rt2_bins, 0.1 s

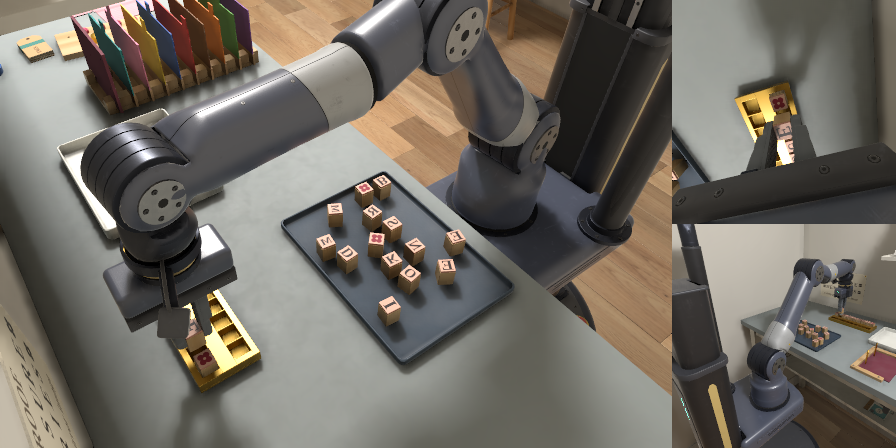R 643 65 862, 0 0 -100, 100 -1 0, 19. Base. Camera 706 423 1390, -39 -55 -74, -82 58 0

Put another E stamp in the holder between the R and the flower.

0 128 128 122 128 128 128 220 128 128 128
